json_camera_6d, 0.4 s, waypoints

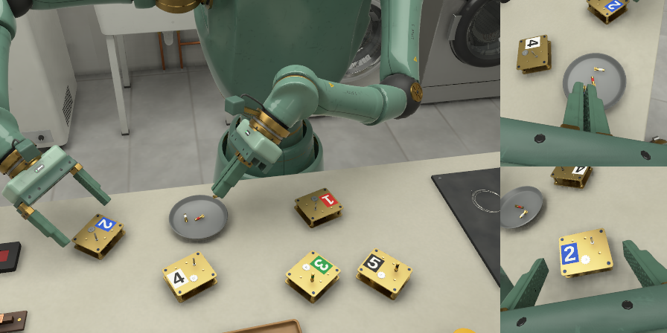R -283 87 842, 68 71 18, -44 60 -66, 94. L -51 38 864, -61 78 13, -29 -37 88, 3. Camera 1478, 0 -74 -67
{"right": {"position": [-0.283, 0.087, 0.842], "rotation": [0.581, -0.372, -0.724, -0.444, 0.601, -0.665], "gripper": 0.094}, "left": {"position": [-0.051, 0.038, 0.864], "rotation": [-0.737, -0.501, -0.454, -0.288, -0.374, 0.881], "gripper": 0.003}}

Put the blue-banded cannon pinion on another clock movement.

{"right": {"position": [-0.277, 0.104, 0.853], "rotation": [0.582, -0.373, -0.723, -0.446, 0.597, -0.667], "gripper": 0.094}, "left": {"position": [-0.031, 0.020, 0.836], "rotation": [-0.785, -0.593, 0.177, 0.220, 0.000, 0.976], "gripper": 0.000}}
